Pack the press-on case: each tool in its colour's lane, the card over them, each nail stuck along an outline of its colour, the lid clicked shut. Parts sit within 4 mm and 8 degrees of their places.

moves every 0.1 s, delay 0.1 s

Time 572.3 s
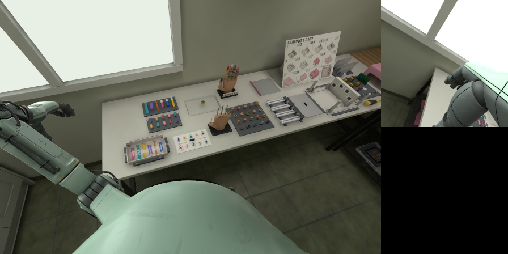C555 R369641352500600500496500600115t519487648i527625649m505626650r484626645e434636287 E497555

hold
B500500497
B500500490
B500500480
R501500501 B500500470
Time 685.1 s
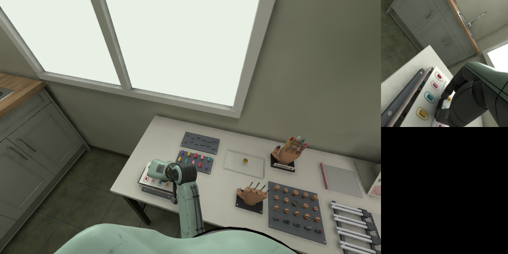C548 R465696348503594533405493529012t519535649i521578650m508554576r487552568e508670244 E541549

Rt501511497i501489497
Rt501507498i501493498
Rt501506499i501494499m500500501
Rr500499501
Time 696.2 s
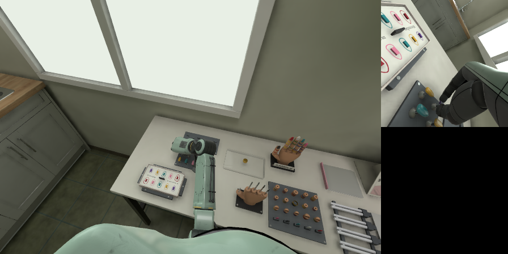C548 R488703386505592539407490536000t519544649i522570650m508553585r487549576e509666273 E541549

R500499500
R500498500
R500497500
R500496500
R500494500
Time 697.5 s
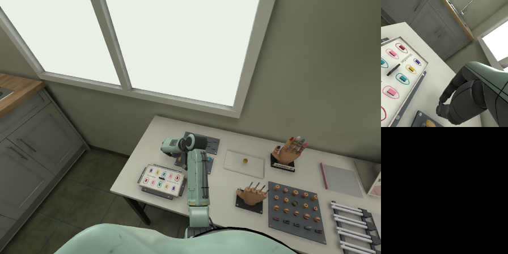C548 R474697377501598521407493537000t520544648i522570650m508553585r487549575e506665275 E541549

R463500477489500504500
R464501477488500504500
R468502481488500504500
R475503485490499504500
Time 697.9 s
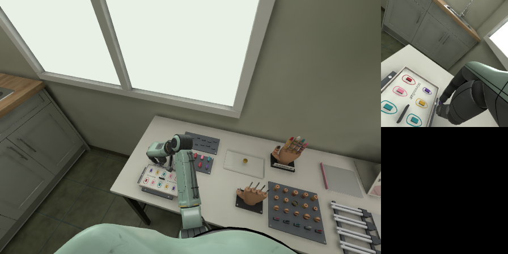C548 R457697366496600504408494538000t520544648i522570650m508553585r487549575e503665275 E541549

R485504491493499503500
R493505495495500502500
R498503498
R500501500
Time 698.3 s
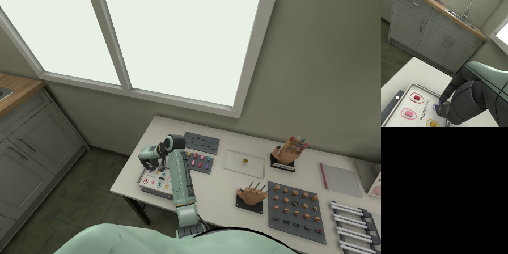C548 R449699361492599492408495538000t520544648i522570650m508553585r487549575e501664276 E541549

hold
hold
R500504500500500499500
R500507499500499498500
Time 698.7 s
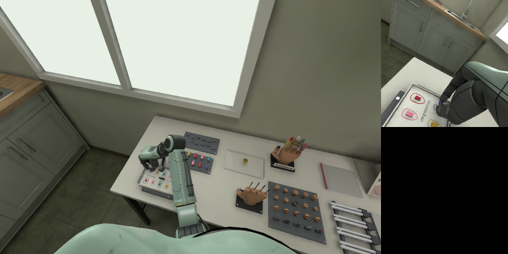C548 R449700361491599492408495538000t520544648i522570650m508553585r487549575e501664276 E541549

R500507499
R500504500
R500502500
Rt500501500
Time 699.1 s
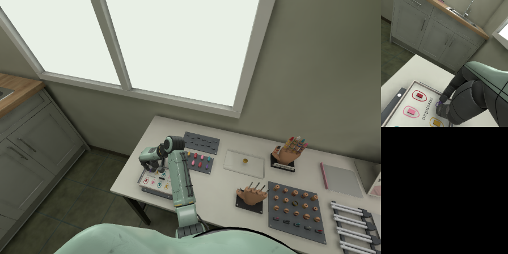C548 R449702360493599491407497538000t520544648i522570650m508553585r487549575e501664276 E541549

Ri500499500
Rt500499500i500501500
hold
Rt500499500i500501500
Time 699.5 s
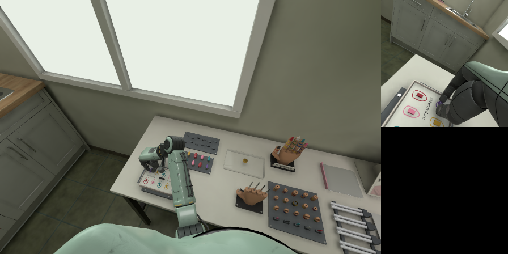C548 R449702360493599491407497538000t519543649i522570650m508553585r487549575e501664276 E541549

Rt500499500i500502500
Rt500497500i499503500
Rm500500501r500500501
Rt500497500m500500502r500500503
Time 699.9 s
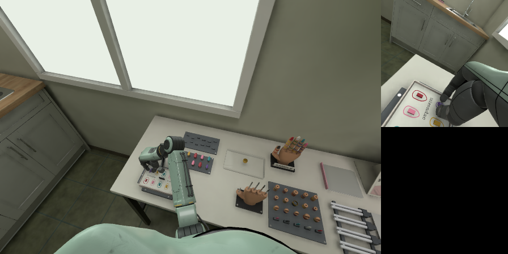C548 R449702360493599491407497538002t519541649i521572650m508553585r487549575e501664276 E541549

Ri500501500m500500503
Rr500499503
Rm500500502
hold
Rm500500501r500500501
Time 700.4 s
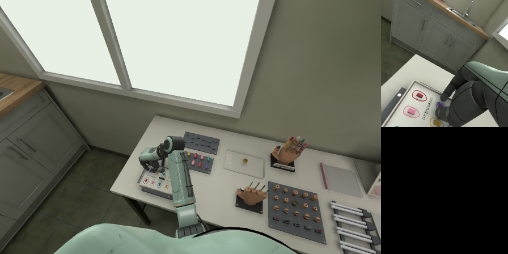C548 R449702360493599491407497538005t519539649i521574650m508553589r487548580e501664276 E541549

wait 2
R500497500
R500495500t500502500i500498500
R500496503500501501500t500505500i500494500
R500498505500502501500
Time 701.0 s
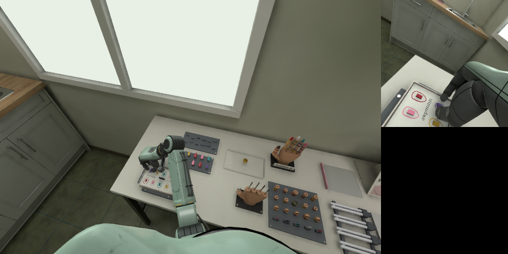C548 R449701361492599492408496538002t519541649i521572651m508553589r487548580e501664277 E541549

Ri501496499
Rt501507498i501492497m500500498r500500498
R500500500500500501500t500501500i500498500m500500501r500501500
Rt500503500i500498501m500500501r500500501
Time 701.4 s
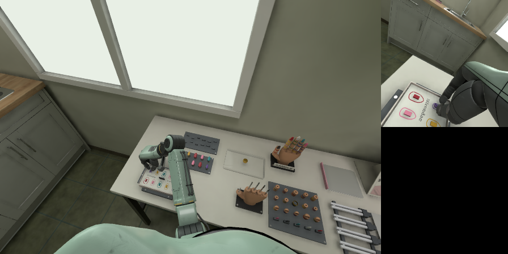C548 R449701362492599492408496539000t520547648i522565649m508553588r487548579e501664277 E541549

Rr500500501
Rt500503500i501496500
Rt500501500i500498500
R500502500t500504499i501495498m500500499r500500499
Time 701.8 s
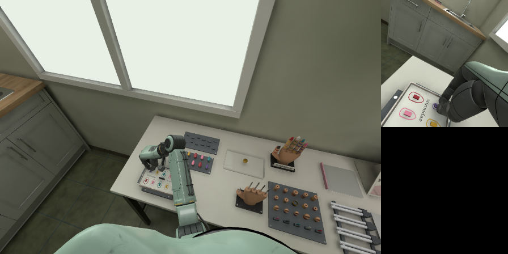C548 R449701362491599492408495539000t520547649i522564651m508553590r487548580e501664277 E541549

R500505500t501509497i502490496m500499496r500500496
R500505500t501508497i502491497
R500504500t500503499i500497499m500500496r500500496
R501505500t500507498i500492498m500500496r500500497
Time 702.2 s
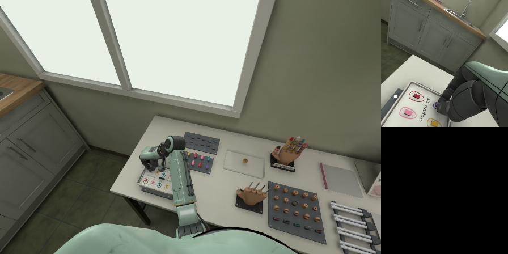C548 R449702362491599492408495539000t520548648i523563650m508552586r487548576e501664277 E541549

R501505499t501512496i502488496m500500496r500500497
R500505499m500500496r500500497
R500506500i502488495m500500496r500501497
Rm500500496r500501497
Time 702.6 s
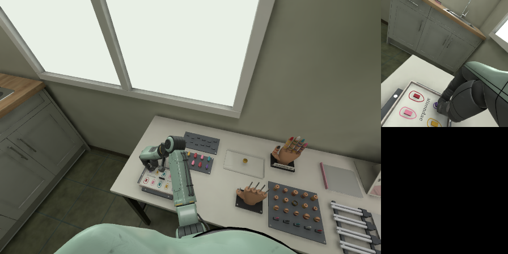C548 R449702362491599492408495539000t520548648i523562650m508552581r487549572e501664277 E541549

Rm500500496r500501497
R501504499m500501497r500501497
R501499499501500499500
R502493499502500499500m500501499r500501499
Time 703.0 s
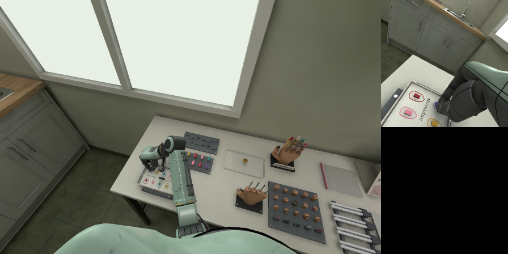C548 R449702362491599492408495539000t519549648i522562650m508553577r487550569e501664277 E541549

R512488500505500498500t501506498i501494498m500500502r500500502
R526486500508500497500t500495500i499506500m500500507r500499506
R539490501509500497500t500488500i498514500m500501509r500496509
R547496502510500497500t500488501i498514500m500500507r500498508
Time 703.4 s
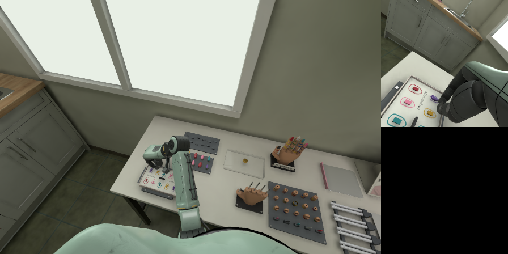C548 R457697362494600501408494539000t519547648i522564650m508553581r487550572e503665274 E541549

R550500502510500497500m500501504r500500506
R551500503509500497500m500500503r500501503
R551500503509500497500t500498500
R551501502510500496500
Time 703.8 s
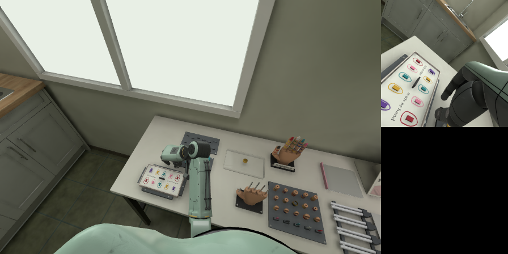C548 R480696364498599516408492538010t519536649i521577650m508554587r487548579e508667266 E541549

R551501502510500496500m500499501
R550501503509500496500m500499501
R544501503509500496500m500499501
R536501502509500496500
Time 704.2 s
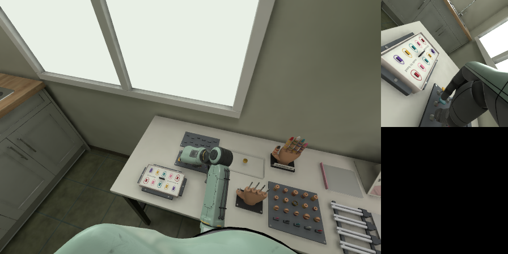C548 R502697366503595531407491537010t519535649i521577650m508553589r487548580e511668261 E541549

R525502501507500497500m500500501
R514503500
R506502501501500499500
R502500501
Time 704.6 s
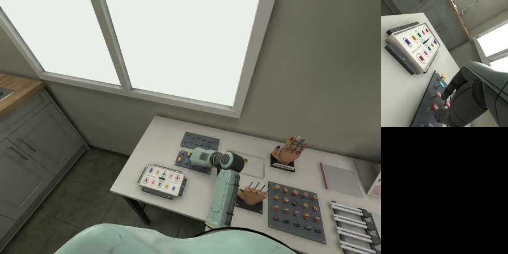C548 R512697366505592539407490536010t519535649i521577650m508553590r487548580e512669259 E541549

hold
hold
R500505500
R500511501
R500511501
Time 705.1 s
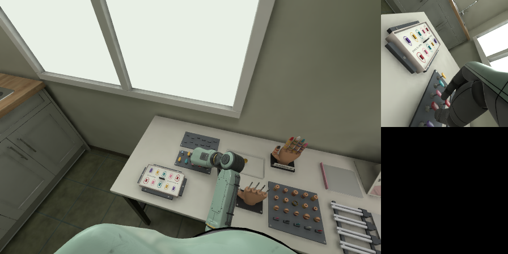C548 R512698366506592539407491536010t519535649i521577650m508553590r487548580e512669259 E541549

R500509500
R500506499
R500504500
hold
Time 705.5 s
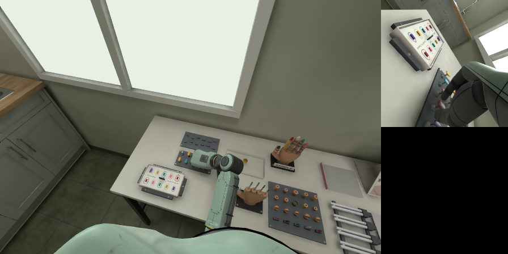C548 R512702366506592539407491536010t519535649i521577650m508553590r487548580e512669258 E541549

R500501500
Rt500502500i500499500
Rt500505500i500495500
hold
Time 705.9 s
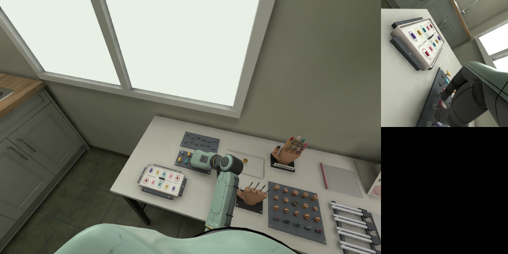C548 R512703367506592539407491536008t519537649i521576650m508553590r487548580e512669258 E541549

Rt500505500i501495500
Rt500505500i501495500
Rt500501500i500498500
Rt500502499i500498499m500500498r500500498
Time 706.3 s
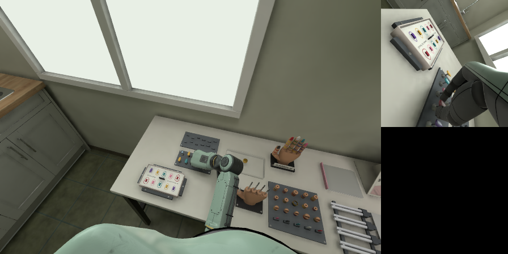C548 R512703366506592539407491536004t519540649i521572651m508553589r487548579e512669258 E541549

Rm500500497r500500497
Rm500500496
Rr500501498
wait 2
R500499500
R500498500
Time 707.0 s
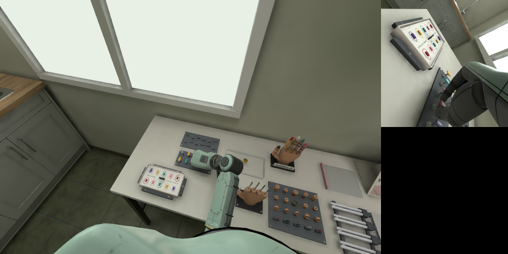C548 R512703366506592539407491536003t519540649i521572650m508553586r487549576e512669258 E541549

R500498500
R500497500
R500496500
R500495500
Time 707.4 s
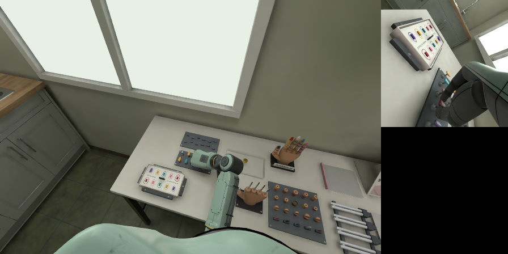C548 R512702366506592539407491536003t519540649i521572650m508553586r487549576e512669258 E541549

R498492500
R495490499498500501500
R484491496495500502500
R472493493493500502500
